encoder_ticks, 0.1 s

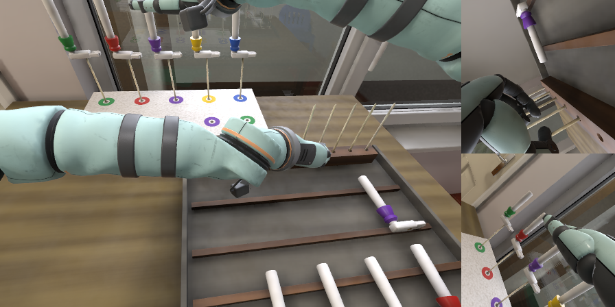R joints 127 53 -73 89 91 -59 51, 675 17 242, 34 20 -92, 70 59 39, 25, tips 46 87 63, 22 121 81, 3 129 86. L joints 117 28 -83 94 46 -35 3, 578 -215 86, 81 -34 -48, 39 92 0, 8, tips 14 -24 90, 15 -53 91, 6 -37 62. Torso joints 72. Base. Head -9 23. Camera 290 -15 375, 69 -14 -71, -14 -99 6
3489,2650,1222,3059,3086,1377,2632,25,46,87,63,22,121,81,3,129,86,3379,2362,1107,3122,2570,1647,2084,8,14,-24,90,15,-53,91,6,-37,62,72,0,0,2048,1950,2307

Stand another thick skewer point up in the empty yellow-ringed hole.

3489,2650,1222,3059,3086,1377,2632,25,47,87,63,22,121,82,3,128,87,3380,2364,1098,3102,2573,1674,2065,6,14,-26,89,15,-51,90,5,-37,62,72,0,0,2048,1950,2307
